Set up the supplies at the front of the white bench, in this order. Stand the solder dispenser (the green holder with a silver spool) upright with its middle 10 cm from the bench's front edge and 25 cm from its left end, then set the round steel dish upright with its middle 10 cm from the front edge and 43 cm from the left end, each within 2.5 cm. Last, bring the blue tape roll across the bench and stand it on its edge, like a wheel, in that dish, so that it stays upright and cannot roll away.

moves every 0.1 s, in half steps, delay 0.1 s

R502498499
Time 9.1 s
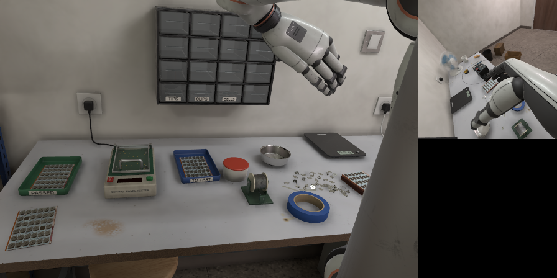C524 R573532453535561571583515446136t521485675i530648677m506649678r482650673l460647646e564491330

hold
Ri501500500m501500500r500485502l500497502
Ri503500500m502500500r501441491l502469509
Ri503500500m503500500r502417458l509424494
Rr503431425l510414454
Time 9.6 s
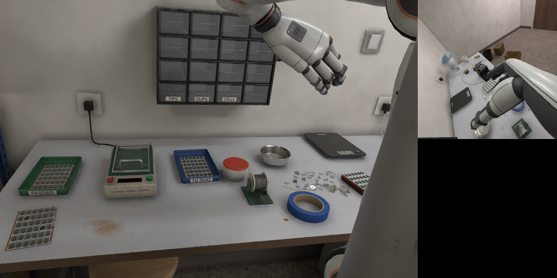C524 R573532453535561571583515446136t521485675i532648677m507649678r483606670l462625654e564491330

Rr502469435l506447436
Rl501487452
Rr501500492l499502479
Ri501498501r501500497l501501493
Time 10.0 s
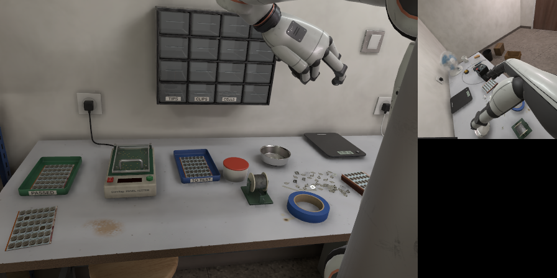C524 R573532453535561571583515446136t521484675i533648677m509649678r485557596l469555591e564491330

R500502500498494496500t500506501i501491501m500494500l501500495
R498506501495488493500t500511502i500486501m500488500
R496512502491478489500t500512501i500488500m500488500
R496518502488470481500t500513500i500490499m500488500
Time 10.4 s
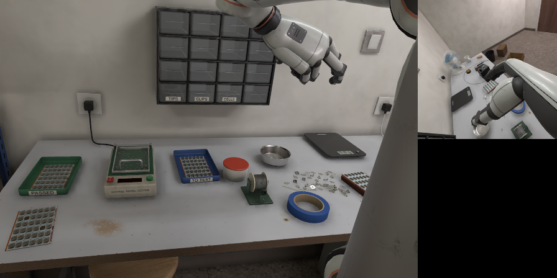C524 R572533453533562571587511451124t522493677i533636678m509640678r486557594l469555585e565491329

R494520502486464478500t500510500i500490500m500488500
R493520503486462478500t500510500i500495500m500490500
R493520503486462478500t500505500i500497500m500495500
R493522503486462478500t500503500m500497500
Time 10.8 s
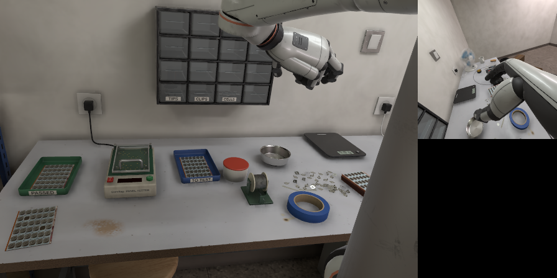C524 R570538455522565572597488480098t522507677i533626678m509626678r486557594l469555584e569491320

R491522504485460476500t500502500i500497500m500498500
R491524504485460476500t500509500i500494500m500494499r500501497l501501497
R493524503485462476500t500502500i500499500m500499500r500501500l501500500
R493524503485462476500t500498500i500502500m500501500r500500501
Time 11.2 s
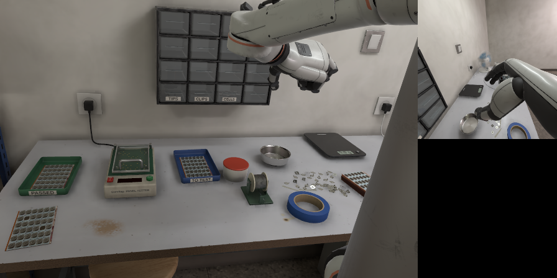C524 R567544456515570570596472508088t522512677i533621678m509622677r486557592l470556583e572491315

R490526502485462476500
R490526502485462476500
R489526500487462475500
R489526500487462475500m500501500
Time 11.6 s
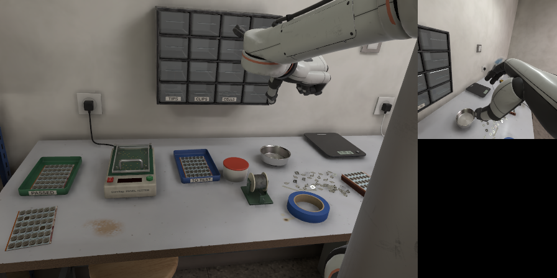C524 R564550456509575565582457538094t521509677i534624678m509624678r486557594l470555584e574492308

R490528498487462475500
R490528496487462475500
R490528496487462475500
R489528494487462475500
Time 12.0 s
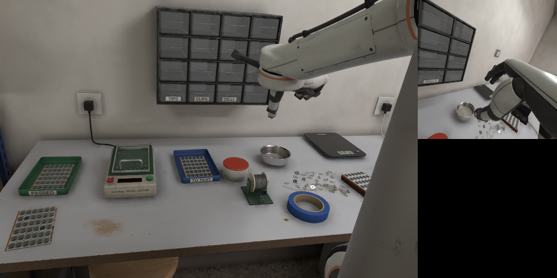C524 R561558455507581559553447566095t521508677i534624678m509625678r486557594l470555584e576494301

R490530491489462474500
R489530489489462474500
R490530487489462474500
R492528486490462476500
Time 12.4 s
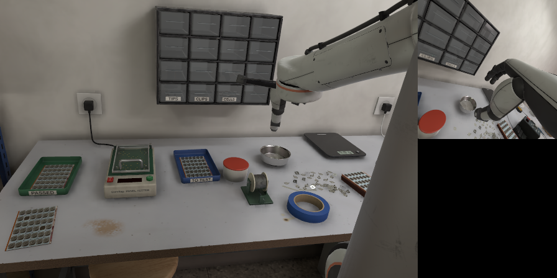C524 R558565453508584553520447582095t521508677i534624678m509625678r486557594l470555584e575495296

R491526484490462476500
R491528480489462474500
R493526477492462475500
R493526477492460475500
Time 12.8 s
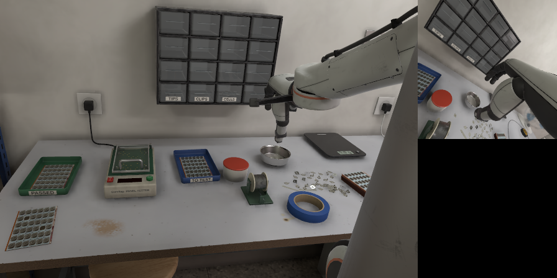C524 R557571449510586549489452587095t521508677i534624678m509625678r486557594l470555584e573496293

R494526474491460478500
R495524474491460478500
R495524474493460477500
R495526474493460477500
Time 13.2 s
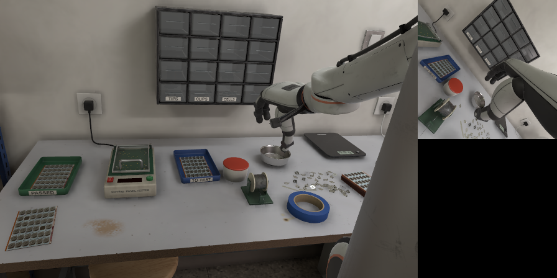C524 R555576443512587547454463581095t521508677i533624678m509625678r486557594l470555584e569496291

R496526476491460480500
R497526477490458481500
R496526480489458483500
R497528482489458483500
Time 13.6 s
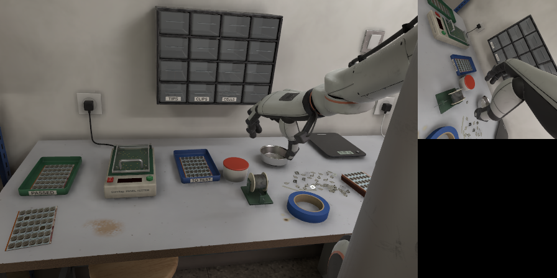C524 R553583437512588546423479560095t521508677i534624678m509625678r486557594l470555584e566495295

R498530486489456485500
R498528490488456488500
R500530494486456488500
R499532498486456488500
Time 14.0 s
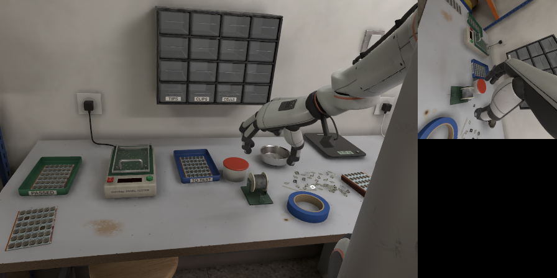C524 R553590433507591542405493532095t521508677i533624678m509625678r486557594l470555584e566492307

R499530503488456492500
R500530504489456494500
R503528507491458495500
R501524508492462497500
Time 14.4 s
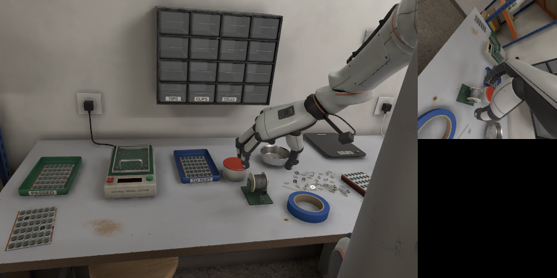C524 R552596433501593536400500502095t521508677i533624678m509625678r486557594l470555584e568491320

R500518506492470497500
R500512504495480498500
R501506502497490499500
R500502500500496500500
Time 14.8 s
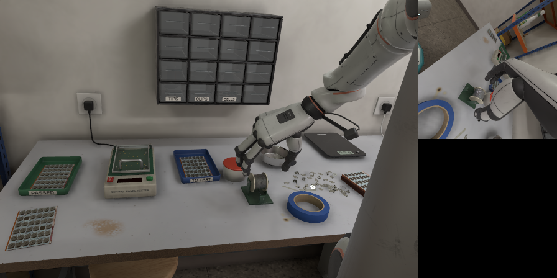C524 R552600435496595532402501482095t521508677i533624678m509625678r486557594l470555584e570492333

hold
R502498499
Ri500499500
R497512503t500505500i500495500m500495500
R489532509t500509500
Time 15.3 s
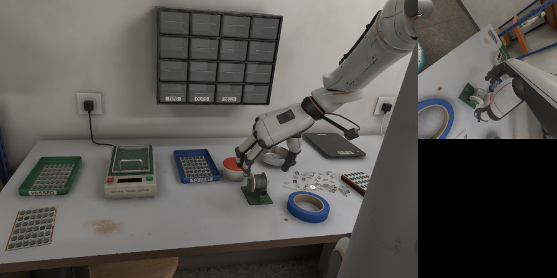C524 R552600435495595532402501481095t521508677i533624678m509625678r486557594l470555584e570492334

R485550511t500504500i500495500m500495500
R484558513500498500500t500503500i500495500m500495500
R488550512t500498500i501500500m501500500
R496536510t500508500i500496500m500497500r499500498l500500499
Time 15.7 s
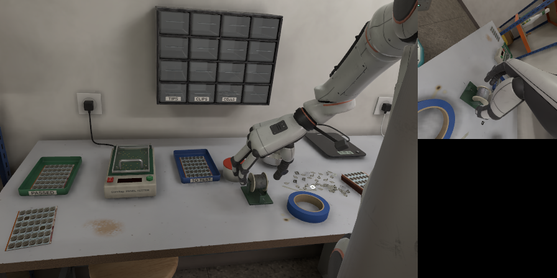C524 R549610437495595532402502481083t522514677i533618678m509619678r486557594l470555584e571493342

R500520504t500501500i500498500r499500500l500500501
Rt500505500i499496500m500497500l500501500
R499500498501500502500t501515498i499491499m500491498r500501497l500501497
Rt500500499i500501500m500499500r501500500l501500500
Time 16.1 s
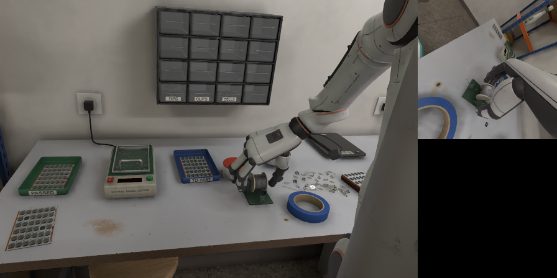C524 R548615439495595532402501480075t522519677i533614678m509615678r486557594l470556584e571494346

Rt499499500i501500500m500500501r500500501l500499501
Ri501496500m500497501
Ri500488500m500489500l500500501
Ri500488500m500488500
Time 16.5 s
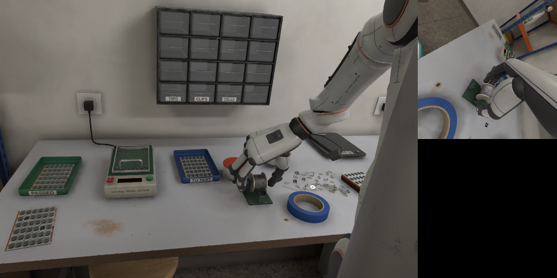C524 R548615439494595532402501480067t521521677i534609678m509611678r486557594l469555585e572494346

Ri500489500m500488500
Rm500488500
R502498499t500505500i499499500m500500499l501500499
Rt501515498i499497499m500498498r500501497l501501497
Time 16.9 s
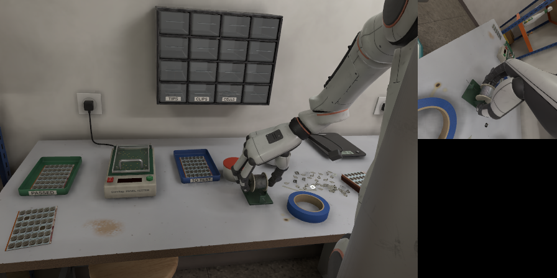C524 R548615439494595532402501480056t521521677i534598678m509598678r486557594l469555585e571494346

Rt502527495i499492497m500494496r500500496l501501496
Rt502530494i499487497m499489496r500500496
Rt501527495m499488496r500500496l501501496
Rt501529494i498483496m499485495r500500496
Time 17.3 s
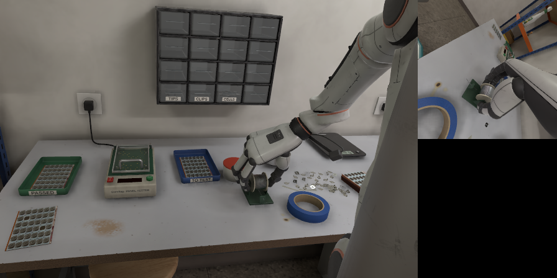C524 R548615439494595532402501480052t522526676i534599678m509599677r486557590l470556581e572494346

Rr500501496l501501497
Rm500485496r500501496l500501497
hold
Rr500501496l500501497
